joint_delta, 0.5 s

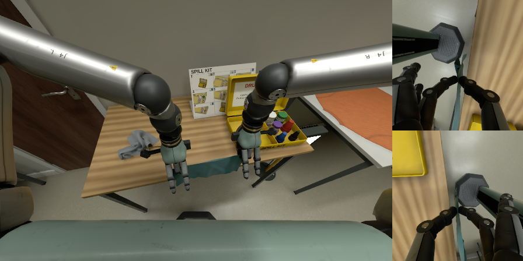R joints 120 39 -117 131 -71 21 -13, 374 -178 173, -14 -3 -99, -97 -20 14, 0, tips 0 -10 145, 23 87 142, 0 8 147, -23 89 140. L joints 118 24 -108 134 -63 21 32, 318 67 178, -15 -3 -99, 97 20 -16, 0, tips 0 11 145, 23 -78 145, 0 -6 147, -23 -78 145. Torso joints 772. Base. Head 0 52. Camera 130 -1 642, 61 0 -79, 0 -100 0

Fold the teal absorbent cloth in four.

R434485471471524428483500t500514493i500503498m500479489r500501500 L444484452482513419476500t500486494i500499499m500522489r500500500 B500500500
